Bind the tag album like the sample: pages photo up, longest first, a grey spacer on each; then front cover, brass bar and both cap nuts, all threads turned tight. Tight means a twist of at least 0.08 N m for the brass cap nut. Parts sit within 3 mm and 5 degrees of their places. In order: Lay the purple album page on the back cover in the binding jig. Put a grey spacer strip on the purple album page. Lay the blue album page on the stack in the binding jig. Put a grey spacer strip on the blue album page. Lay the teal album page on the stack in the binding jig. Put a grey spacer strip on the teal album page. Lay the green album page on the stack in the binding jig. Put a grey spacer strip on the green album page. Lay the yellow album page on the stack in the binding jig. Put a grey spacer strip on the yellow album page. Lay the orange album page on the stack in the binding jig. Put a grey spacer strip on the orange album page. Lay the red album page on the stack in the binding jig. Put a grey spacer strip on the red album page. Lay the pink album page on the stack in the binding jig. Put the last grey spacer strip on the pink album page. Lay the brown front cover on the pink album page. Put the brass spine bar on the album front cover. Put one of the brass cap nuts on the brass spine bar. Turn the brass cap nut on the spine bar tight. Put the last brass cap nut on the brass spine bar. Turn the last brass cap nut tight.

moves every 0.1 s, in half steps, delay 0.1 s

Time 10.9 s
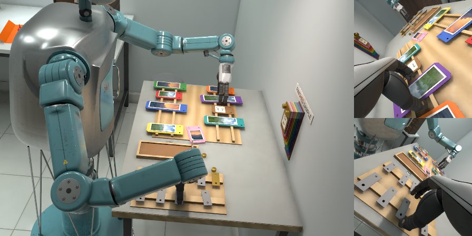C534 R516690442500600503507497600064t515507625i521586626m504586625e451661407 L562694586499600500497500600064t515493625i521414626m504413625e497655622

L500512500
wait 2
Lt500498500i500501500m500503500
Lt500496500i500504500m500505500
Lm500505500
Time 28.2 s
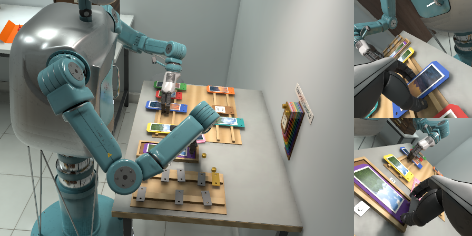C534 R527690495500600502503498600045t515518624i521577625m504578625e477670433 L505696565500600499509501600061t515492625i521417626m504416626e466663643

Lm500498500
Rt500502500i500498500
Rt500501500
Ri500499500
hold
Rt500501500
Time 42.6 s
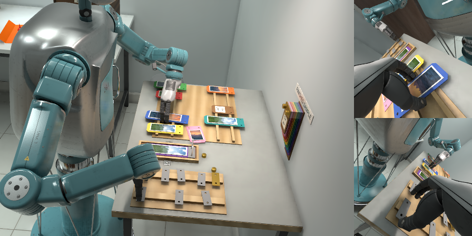C534 R488690443500600502505498600065t515506624i521587625m504587625e424658403 L504695547500600500513500599053t515487624i521419625m504419625e478669629

Li500505500m500498500
Lt500496500i500505500
Lt500501500i499500500m500501500
Lt500497500i500502500m500504500
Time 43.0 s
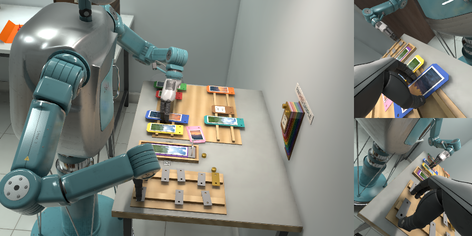C534 R488690443500600502505498600065t515506624i521587625m504587625e424658403 L504694547500600500513500599045t515483624i521425625m504421625e478669629

Lt500494499i500503499m500505499
Lt500492499i500505499m500504499
Lt500494500
Lt500493500m500504500
hold
Lt501493499
L500500500t500497499i500501500m500501499
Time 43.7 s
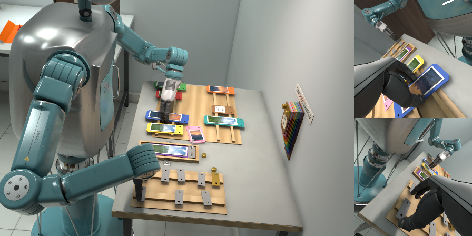C534 R488690443500600502505498600065t515506624i521587625m504587625e424658403 L504694547500600500513500599041t515481625i521426625m504424625e478669629

L500498500t500505500i500493501m500495500
Lt500511500i500488501m500490500
L500498500t500512500i500488500m500490500
hold
hold
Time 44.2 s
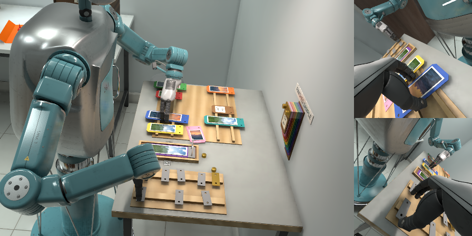C534 R488690443500600502505498600065t515506624i521587625m504587625e424658403 L504694547500600500513500599062t515491624i521415626m504415625e478669629

L502510501t500501500
L501518503t500495500i500503500m500503500
L499514502t500494500i500505500m500505500
L500504500500498500500i500505500
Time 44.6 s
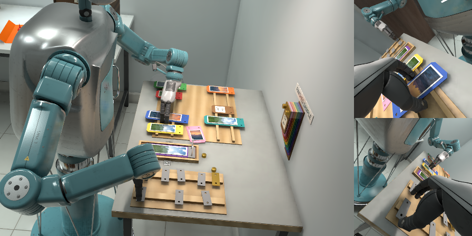C534 R488690443500600502505498600065t515506624i521587625m504587625e424658403 L504696547500600500513500599061t515491624i521415625m504415625e478670629

Lt500496500i500505500m500505500
L500500500i500502500m500501500
Lt500496500
L500498500t500495500i500502500
L500490500m500501500
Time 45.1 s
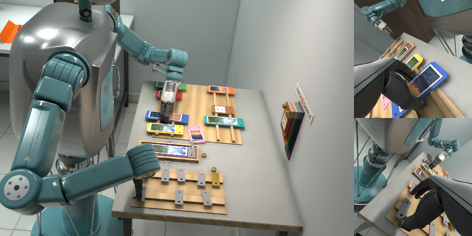C534 R488690443500600502505498600065t515506624i521587625m504587625e424658403 L505696547500600500512500599056t515489624i521418625m504418625e477670629

L499478497
L500466484
L504460465500498500500
L505466440500496500500
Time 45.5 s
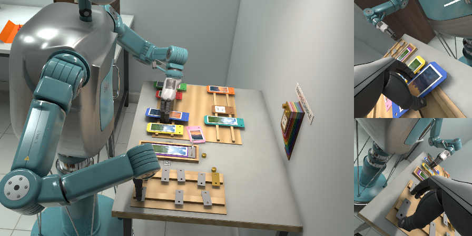C534 R488689443500600502505498600065t515506624i521587625m504587625e424658403 L505692546500600500512500599055t515488625i521418625m504418625e480669628

L506474418
L508476407500496500500
L507476405
L507478405498498499500
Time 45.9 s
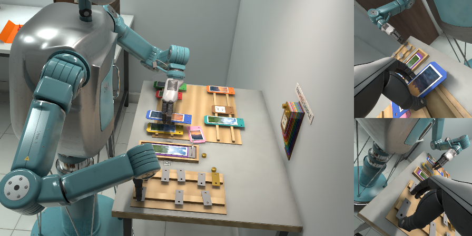C534 R488690443500600502505498600065t515506624i521587625m504587625e424658403 L506686530500600500509500600055t515488625i521418625m504418625e490670613

L507482405498498499500
L508490407498496499500
L507496413
L505500429498496499500
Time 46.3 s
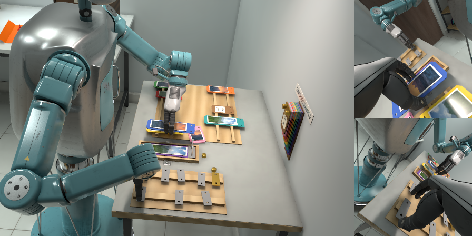C534 R488690443500600502505498600065t515506624i521587625m504587625e424658403 L507682509500600500507500600055t515488625i521418625m504418625e498668593

L505502445
L501508466
L502512485
L500510496
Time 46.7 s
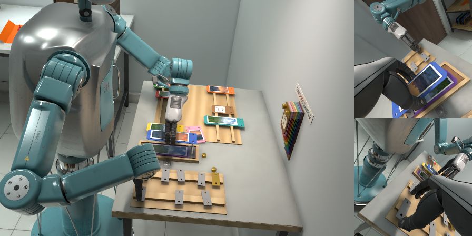C534 R488690443500600502505498600065t515506624i521587625m504587625e424658403 L508683497500600500506500600055t515488625i521418625m504418625e499667583

hold
L500500500501498498500
hold
L500498500500500500500
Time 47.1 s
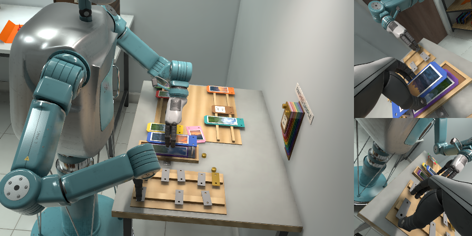C534 R488690443500600502505498600065t515506624i521587625m504587625e424658403 L508684496501600500505500600055t515488625i521418625m504418625e498667583

hold
L500500500
hold
L500504500
L499508502
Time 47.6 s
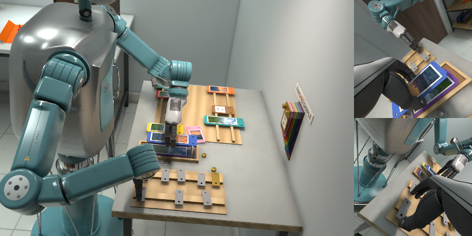C534 R488690443500600502505498600065t515506624i521587625m504587625e424658403 L508684496501600500505500600055t515488625i521418625m504418625e498667583

L499510502
L500508500
L500506500
L500506500
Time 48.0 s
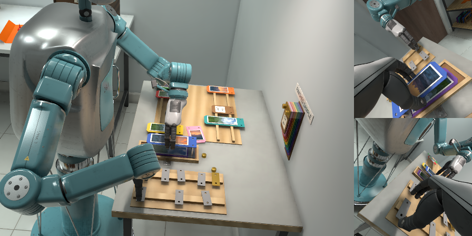C534 R488690443500600502505498600065t515506624i521587625m504587625e424658403 L508686496501600500505500600055t515488625i521418625m504418625e498668583

hold
hold
hold
R500518500 L500506500
R499534502 L500512500
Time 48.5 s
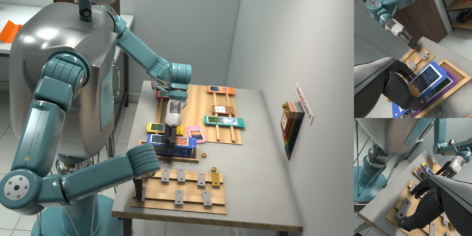C534 R488690443500600502505498600065t515506624i521587625m504587625e424658403 L508686496501600500505500600055t515488625i521418625m504418625e498668583

R499532502 L500518500
R500522500t500503500i500497500m500497500 L500522500
R500512500t500506500i500495500m500495500 L500526500
Ri500495500 L500524500
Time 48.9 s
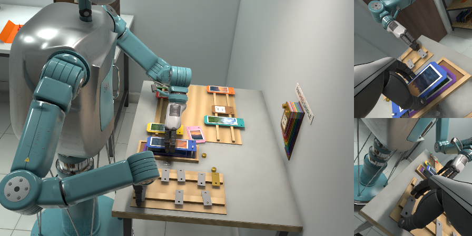C534 R488696443500600502505498600064t515507624i521586625m504586625e422660404 L508690496500600500505500600055t515488625i521418625m504418625e496669584

Rt500505500i500495500m500495500 L500520500
Rt500502500i500498500m500499500 L500516500t501497500i500502500
Rt500504500 Lt500499500i500501500m500501500
Rt500505500i500498500m500499500 Lt500501500i500499500m500499500
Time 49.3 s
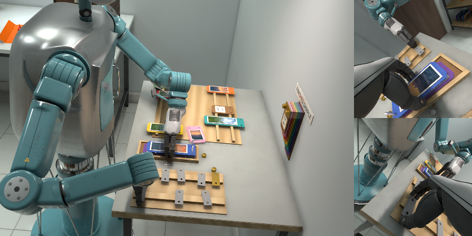C534 R488696443500600502505498600056t515511624i521582625m504581625e422660404 L508694496501600500505500600055t515488625i521418625m504418625e495671585

Li500498500m500498500
Lt500502500i500498500m500497500
Lt500503500i500497500m500496500
Lt500505500i500497500m500496500
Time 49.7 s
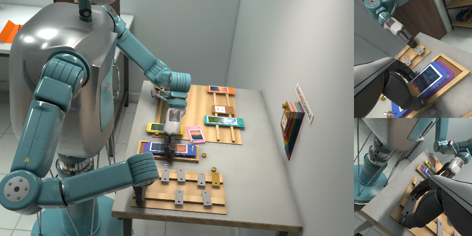C534 R488696443500600502505498600055t515512624i521582625m504582625e422660404 L508694496501600500505500600057t515489624i521416625m504416625e495671585

Lt500505500m500496500
Lt500505500
Lt500501500m500497501
L500502500
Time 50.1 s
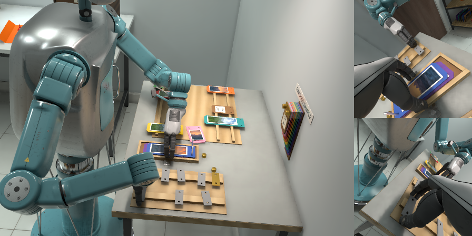C534 R488696444500600502505498600055t515512624i521582625m504582625e422660404 L508694496501600500505500600065t515494625i521413625m504413625e495671585

Lt500499500
L500500500
L500486500
R500498500 L500466500
R500488500 L500442500m500501500
R501478503 L506430506
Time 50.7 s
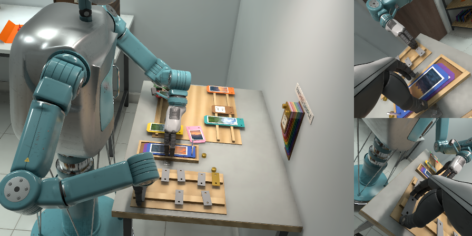C534 R488696443500600502505498600055t515512624i521582625m504582625e422660404 L508691496501600500505500600066t515493625i521413625m504411626e496670584

R513468514 L530448527m500502499e518478508
R524464530 L558474552
R541470552 L572492567
R554478571 L572502570
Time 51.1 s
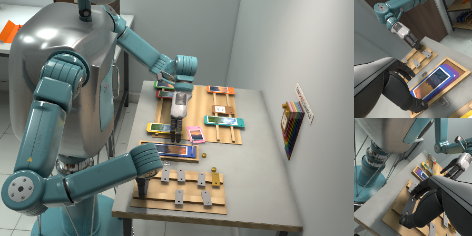C534 R490690447500600502505498600055t515512624i521582625m504582625e427658403 L514680502501600500505500600065t515493625i521413625m504413625e500665586

R560482579e597526524 L574508568
R564482581e601538541 L575512569
R564482584 L575514569
R563484583 L574514568
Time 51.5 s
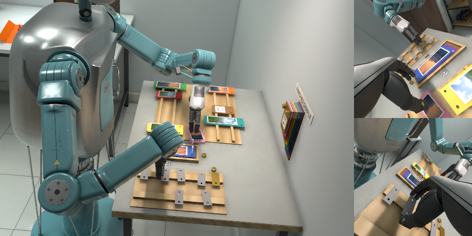C534 R502685463499600502505499600055t515512624i521582625m504582625e447663407 L530682517500600500505500600065t515493625i521413625m504413625e501663597

R561484582 L574514568
R562486580 L574514568
R560492579 L570514566
R554498573501498498500 L565514563
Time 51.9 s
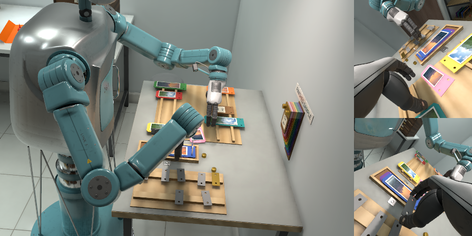C534 R516682480499600502506498600055t515512624i521582625m504582625e467667419 L546685532500600500505500600065t515493625i521413625m504413625e503659602

R545502561 L555512553
R536506546 L543512541
R520510526 L526514522500500500500
R508514510 L511518509
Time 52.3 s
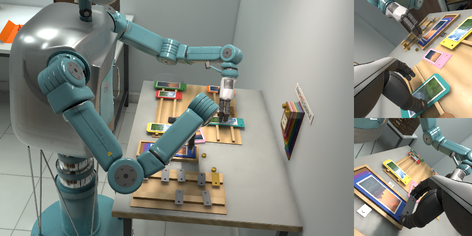C534 R526682494500600502504498600055t515512624i521582625m504582625e479667431 L558687544500600500505500600065t515493625i521413625m504413625e505655604

R502510501 L502512501
hold
hold
R500500500
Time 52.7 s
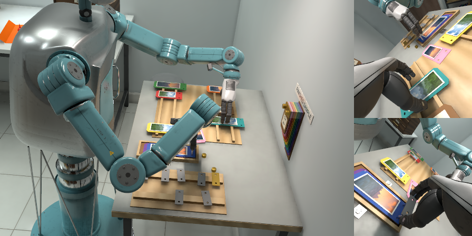C534 R527684495500600502505498600055t515512624i521582625m504582625e479668432 L560690545500600500505500600065t515493625i521413625m504413625e505655603

hold
R500502500
R500504500
R500506500
R500506500
R500506500
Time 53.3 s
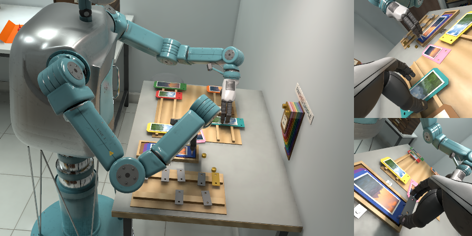C534 R527685495500600502505498600055t515512624i521582625m504582625e479668432 L560690545500600500505500600065t515493625i521413625m504413625e505655603

R500506500
hold
R500502500
hold
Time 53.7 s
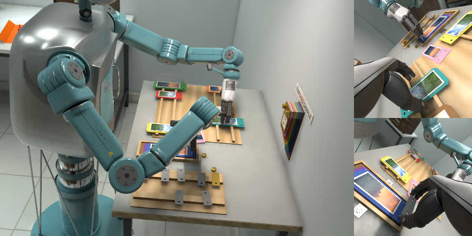C534 R527686495500600502505498600055t515512624i521582625m504582625e478668432 L560690545500600500505500600065t515493625i521413625m504413625e505655603

hold
R500504500 L500518500
R500508500 L501534498
R500512500 L501534498502500501500
R500514500 L502522501t500498500i500503500m500503500
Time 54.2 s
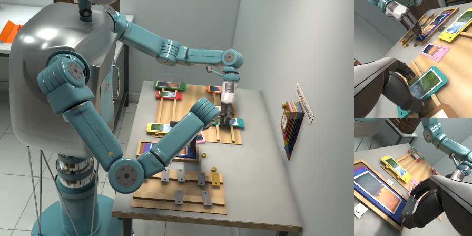C534 R527687495500600502505498600055t515512624i521582625m504582625e478669432 L560693545500600500505500600065t515493625i521413625m504413625e504656603

R500516500i500497500m500498500 Lt500496500i500505500m500505500
R500518500t500503500i500497500m500497500 L500504500t500496500i500505500
R498518499t500499500i500499500m500499500 Lt500496500i500505500m500505500
R498518499 Lt500496500
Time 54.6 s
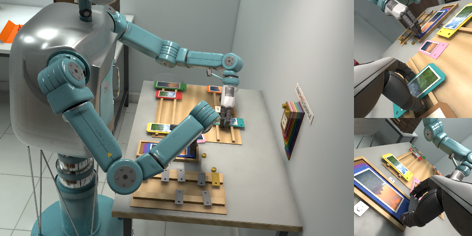C534 R527691495500600502505498600049t516516624i521579625m504580625e477670432 L560696545500600500505500600058t515490625i521418625m504417625e504657602

R500514500i500501500 Lt500499500i500501500m499500500
Lt500496500i500502500
hold
R500500500 Lm500501500
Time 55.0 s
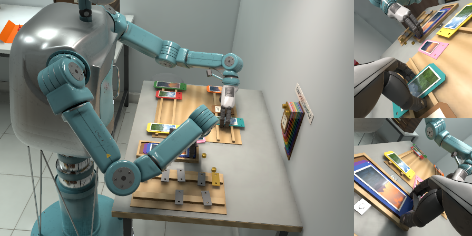C534 R527693495500600502505498600050t515514624i521579625m504579625e475671432 L560696545500600500505500600056t515490625i521419625m504418625e504657602

R500498500 Lt500499500i500501500
R500494500 Lt500501500i500500499m500501500
R500492500 Lt500502500i500499500m500499500
R500490500 Lt500502500i500498500m500498500
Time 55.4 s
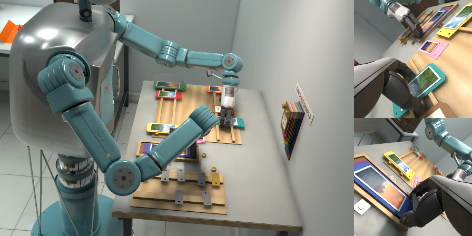C534 R527693495500600502505498600050t515514624i521579625m504579625e476670432 L560696545500600500505500600057t515490625i521419625m504418625e504657602

R500490500 Lt500503500i500497500m500497500
R500490500 Li500496500m500496500
R500492500 Li500496500
R500494500
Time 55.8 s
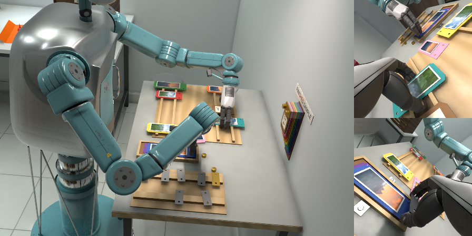C534 R527691495500600502505498600050t515514624i521579625m504580625e476670432 L560696545500600500505500600063t515493625i521415625m504415625e504657602

hold
R500498500
Rt500502500i500498500m500497500
Rt500504500i500497500m500499500
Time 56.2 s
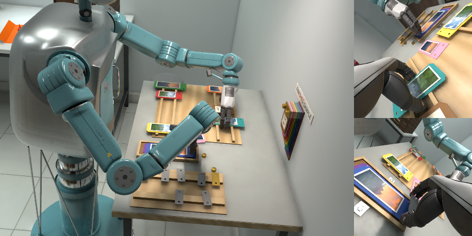C534 R527690495500600502505498600050t515514624i521579625m504580625e477669432 L560696545500600500505500600065t515493625i521413625m504414625e504657602

Rt500505500m500499500
Ri500497500m500499500
Rt500504500m500498500
Ri500497500
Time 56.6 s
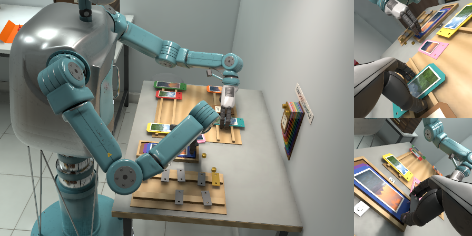C534 R527690495500600502505498600045t515518624i521577626m504578625e477669432 L560696545500600500505500600065t515493625i521413625m504414625e504657602

hold
Rt500501500
hold
Ri500498500
Rt500501500
hold
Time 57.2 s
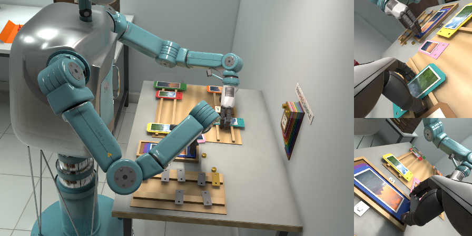C534 R527690495500600502505498600044t515518625i521577626m504577625e477669432 L560696545500600500505500600065t515493625i521413625m504414625e504657602

R500500500502506504500
R499500497505512507500t500500499i500499500
R499498497507512509500
R498498499508512507500
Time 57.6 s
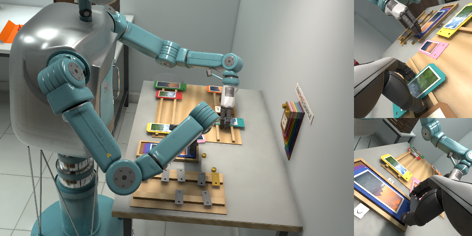C534 R527690495497600504509496600045t515517624i521577626m504577625e476670431 L560696545500600500505500600065t515493625i521413625m504414625e504657602

R498500499508514507500
R498500499508514507500t500500501
R500498500508514507500
R500500500508512507500
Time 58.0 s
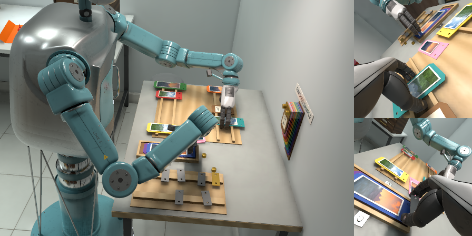C534 R526690495493599510519491598045t515517624i521577626m504576625e474671431 L560696545500600500505500600065t515493625i521413625m504414625e504657602

R498502499513504505500t500501500
R499502497517498503500
R501504498515498502500
R501502498513500501500
